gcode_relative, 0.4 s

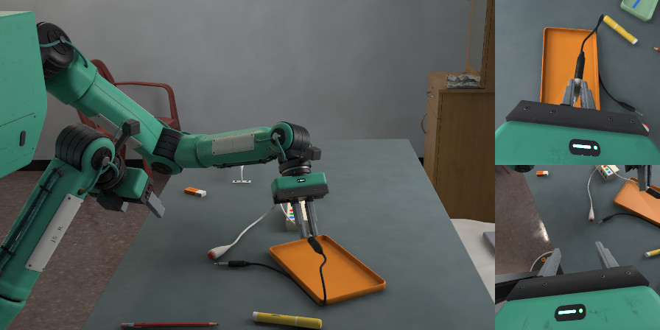R 387 74 1032, 3 65 -76, 100 -6 0, 70. L 658 279 919, 33 -51 -80, -83 -55 1, 12. Camera 940 -841 1482, -32 88 -34, 94 33 -4

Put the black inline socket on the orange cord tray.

T2 G91 G1 X23.4 Y3.0 Z-37.1 A0.0 B0.0 C4.2 S0.1
